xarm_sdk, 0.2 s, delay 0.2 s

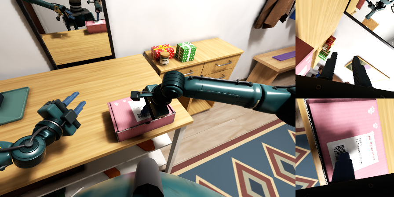R 461 13 889, 27 40 -88, 84 35 41, 0. L 459 248 960, 98 -17 -13, 18 33 92, 32. Base. Head 0 45. Camera 110 0 1314, 71 0 -71, 0 -100 0
right.set_servo_cartesian([461.1, 12.7, 888.6, 154.8, -13.9, 118.9])
right.set_gripper_position(0)
left.set_servo_cartesian([459.2, 248.2, 959.8, 98.1, 21.0, 82.9])
left.set_gripper_position(248)
base.move(0.0, 0.0, 0.0)
head.move(0.0, 45.0)

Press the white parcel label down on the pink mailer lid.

right.set_servo_cartesian([472.8, -24.7, 929.6, 154.8, -13.9, 118.9])
right.set_gripper_position(116)
left.set_servo_cartesian([459.6, 248.4, 959.4, 98.2, 21.0, 82.9])
head.move(-0.1, 45.0)
